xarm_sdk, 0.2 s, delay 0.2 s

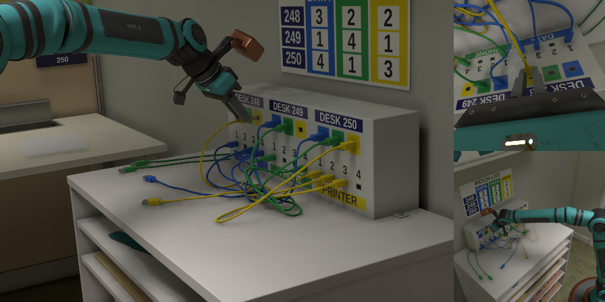R 896 113 146, 57 -17 -80, 29 96 0, 13. Camera -194 -963 436, 67 70 -24, 71 -70 -6
arm.set_servo_cartesian([896.2, 113.2, 146.2, -179.9, 36.9, 163.4])
arm.set_gripper_position(104)

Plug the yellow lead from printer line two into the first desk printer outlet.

arm.set_servo_cartesian([899.7, 111.3, 146.4, -180.0, 36.9, 163.2])
arm.set_gripper_position(4)
